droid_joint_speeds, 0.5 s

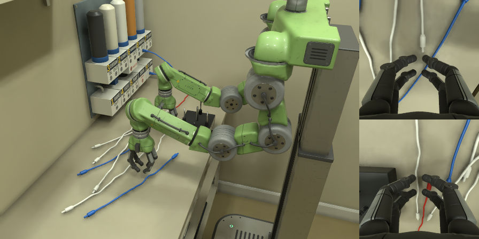R joints -14 0 47 72 105 164 115, 502 -95 866, 0 -1 -100, 100 8 0, 12, tips 18 -14 147, 18 14 147, -18 13 147, -18 -14 147. L joints 3 -19 74 58 121 147 121, 479 220 865, 0 0 -100, -100 -6 0, 10, tips 19 13 147, 18 -13 146, -18 -13 147, -18 13 147. Torso joints 677. Base. Camera 59 1099 1691, 25 -81 -54, -95 -31 1

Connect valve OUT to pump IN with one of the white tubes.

[-0.02, 0.01, 0.00, -0.01, -0.01, 0.00, 0.01, 0.91, 0.000, 0.000, 0.000, 0.000, 0.000, 0.000, 0.000, 0.000, 0.000, 0.000, 0.000, 0.000, 0.02, 0.00, -0.01, 0.00, 0.01, -0.01, -0.01, 0.92, 0.000, 0.000, 0.000, 0.000, 0.000, 0.000, 0.000, 0.000, 0.000, 0.000, 0.000, 0.000, 0.000, 0.000, -0.198, -0.003]
